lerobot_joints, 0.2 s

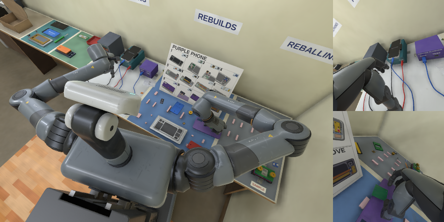R joints 74 78 -93 118 -114 96 -23, 417 -300 26, 9 1 -100, -11 -99 -2, 22, tips 17 20 108, 26 73 109, 6 44 75, -13 40 67. L joints 24 77 -26 118 47 -76 65, 580 359 142, -1 0 -100, -93 -37 1, 96, tips 17 13 122, 29 -106 123, 6 -107 125, -18 -107 121. Torso joints 622. Base. Camera -36 -150 843, 51 14 -85, 28 -96 1
{"right_j1.pos": 74.4, "right_j2.pos": 77.8, "right_j3.pos": -92.6, "right_j4.pos": 117.9, "right_j5.pos": -114.5, "right_j6.pos": 95.7, "right_j7.pos": -22.8, "right_grip.pos": 23, "right_thumb_x.pos": 17.1, "right_thumb_y.pos": 19.7, "right_thumb_z.pos": 107.7, "right_index_x.pos": 26.4, "right_index_y.pos": 73.1, "right_index_z.pos": 109.1, "right_middle_x.pos": 5.6, "right_middle_y.pos": 43.8, "right_middle_z.pos": 75.0, "right_ring_x.pos": -13.1, "right_ring_y.pos": 40.4, "right_ring_z.pos": 66.8, "left_j1.pos": 24.4, "left_j2.pos": 77.4, "left_j3.pos": -26.3, "left_j4.pos": 118.1, "left_j5.pos": 47.2, "left_j6.pos": -75.7, "left_j7.pos": 65.1, "left_grip.pos": 100, "left_thumb_x.pos": 16.9, "left_thumb_y.pos": 12.6, "left_thumb_z.pos": 122.0, "left_index_x.pos": 29.1, "left_index_y.pos": -106.0, "left_index_z.pos": 123.5, "left_middle_x.pos": 5.6, "left_middle_y.pos": -106.9, "left_middle_z.pos": 124.6, "left_ring_x.pos": -18.0, "left_ring_y.pos": -107.0, "left_ring_z.pos": 121.0, "t1.pos": 622.4, "forward.pos": 0.0, "left.pos": 0.0, "turn_left.pos": 0.0}

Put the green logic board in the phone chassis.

{"right_j1.pos": 73.4, "right_j2.pos": 77.3, "right_j3.pos": -92.8, "right_j4.pos": 117.0, "right_j5.pos": -115.1, "right_j6.pos": 94.4, "right_j7.pos": -22.9, "right_grip.pos": 23, "right_thumb_x.pos": 17.1, "right_thumb_y.pos": 19.9, "right_thumb_z.pos": 107.8, "right_index_x.pos": 26.4, "right_index_y.pos": 73.2, "right_index_z.pos": 109.0, "right_middle_x.pos": 5.6, "right_middle_y.pos": 43.9, "right_middle_z.pos": 75.2, "right_ring_x.pos": -13.1, "right_ring_y.pos": 40.0, "right_ring_z.pos": 66.6, "left_j1.pos": 24.4, "left_j2.pos": 77.4, "left_j3.pos": -26.3, "left_j4.pos": 118.1, "left_j5.pos": 47.2, "left_j6.pos": -75.7, "left_j7.pos": 65.1, "left_grip.pos": 100, "left_thumb_x.pos": 16.8, "left_thumb_y.pos": 12.6, "left_thumb_z.pos": 122.0, "left_index_x.pos": 29.1, "left_index_y.pos": -106.0, "left_index_z.pos": 123.5, "left_middle_x.pos": 5.6, "left_middle_y.pos": -106.9, "left_middle_z.pos": 124.6, "left_ring_x.pos": -18.0, "left_ring_y.pos": -107.0, "left_ring_z.pos": 121.0, "t1.pos": 622.4, "forward.pos": 0.0, "left.pos": 0.0, "turn_left.pos": 0.0}
